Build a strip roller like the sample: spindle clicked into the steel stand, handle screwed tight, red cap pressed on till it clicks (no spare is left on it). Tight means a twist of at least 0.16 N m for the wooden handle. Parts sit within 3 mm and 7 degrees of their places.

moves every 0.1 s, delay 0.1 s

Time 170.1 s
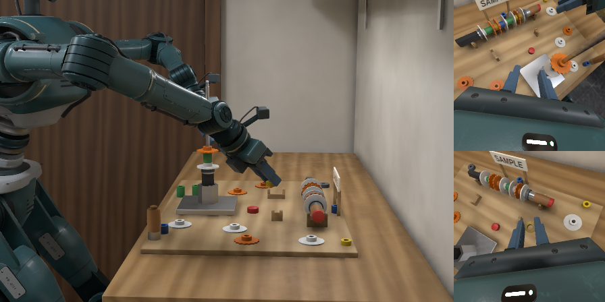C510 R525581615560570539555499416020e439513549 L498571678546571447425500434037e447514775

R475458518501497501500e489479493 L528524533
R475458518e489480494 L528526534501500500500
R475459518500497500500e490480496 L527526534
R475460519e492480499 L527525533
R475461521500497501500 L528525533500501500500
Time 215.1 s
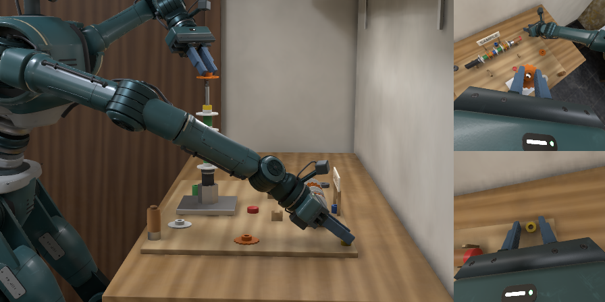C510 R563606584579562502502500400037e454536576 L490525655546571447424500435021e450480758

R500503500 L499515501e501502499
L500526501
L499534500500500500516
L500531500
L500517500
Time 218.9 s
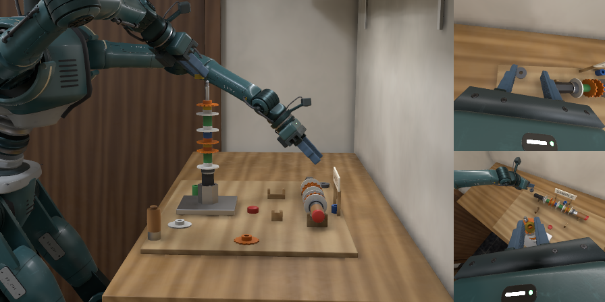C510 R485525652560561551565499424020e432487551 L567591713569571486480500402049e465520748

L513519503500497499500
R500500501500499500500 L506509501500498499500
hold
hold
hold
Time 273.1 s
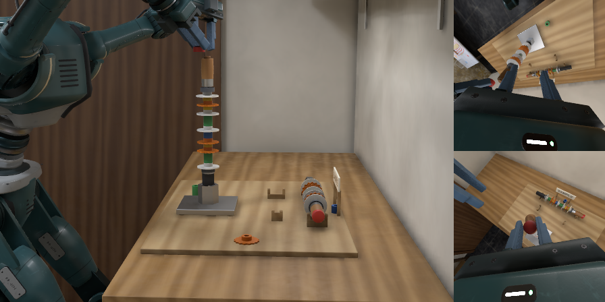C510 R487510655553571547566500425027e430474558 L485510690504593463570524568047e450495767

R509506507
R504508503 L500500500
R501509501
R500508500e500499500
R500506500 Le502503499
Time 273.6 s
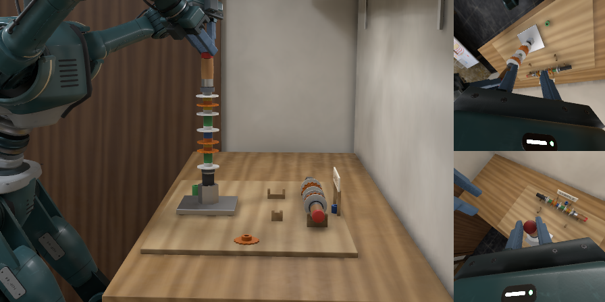C510 R490514658554570547566500425027e434474562 L485510690504593463570524568047e450495767

R500508500
R500510500
hold
hold
R500510500
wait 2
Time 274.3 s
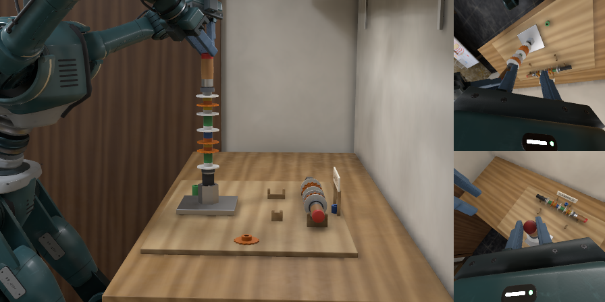C510 R490514658555569547566500425027e434474562 L485510690504593463570524568047e450495767

R500506500
R500503500
R500500501
R500497500
R500496500
hold
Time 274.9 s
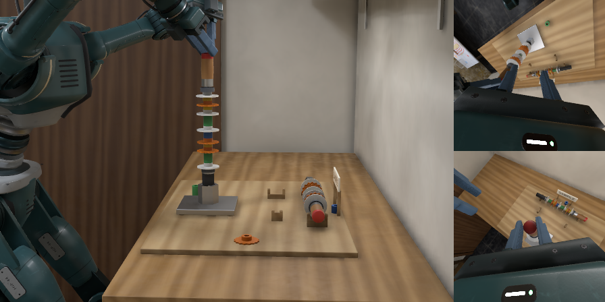C510 R490514658553571546566500425027e434474563 L485510690504593463570524568047e450496767

hold
R499497500500500499519
R499498500
hold
R500504500
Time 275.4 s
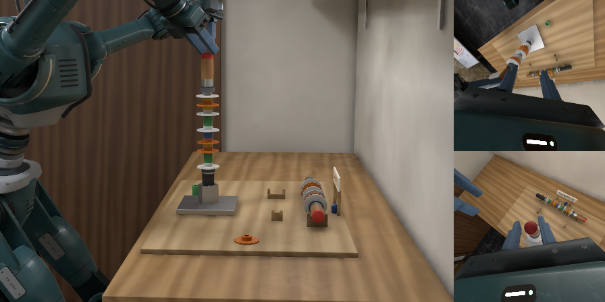C510 R490513658554570546566499425044e434474563 L485510690504593463570524567047e450495767

hold
R499501499
R495500495
R490499489
R483498479
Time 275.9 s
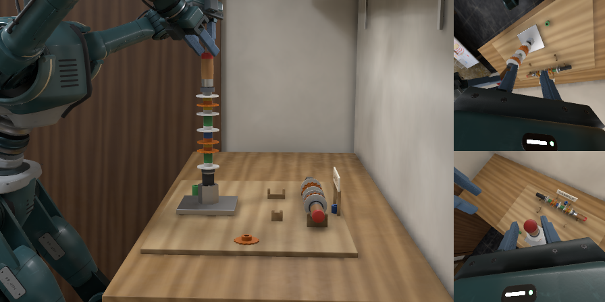C510 R489514657554571546566500425046e432474560 L485510691504593463570524568047e450495767

R479497469
R483498461e472514466
R490500456e470519466
R493501455e470524468
R494501459e472524473
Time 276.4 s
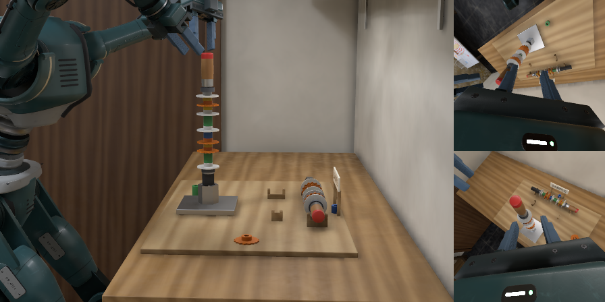C510 R480513637554570546566500425046e417484542 L485510690504593463570524567047e450495767

R495500469e479518482
R497500480e486511489
R499500491
hold
hold
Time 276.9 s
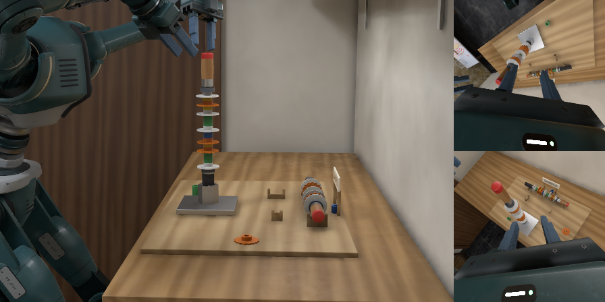C510 R478513624554570546566500425046e410489537 L485510690504593463570524568047e450495767

hold
hold
hold
hold
hold
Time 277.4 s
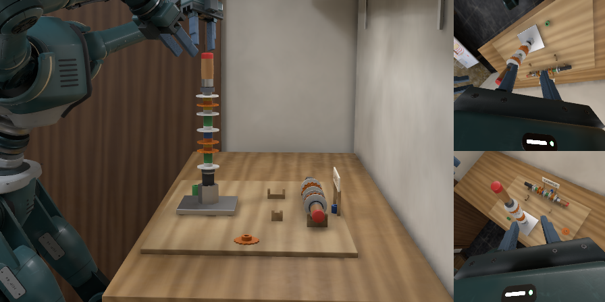C510 R479513624554571546566500425046e410489537 L485510690504593463570524568047e450495767

hold
hold
hold
hold
hold
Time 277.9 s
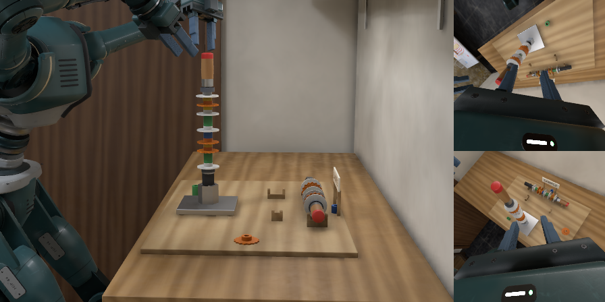C510 R479513624554571546566500425046e410489537 L485510690504593463570524568047e450495767

done
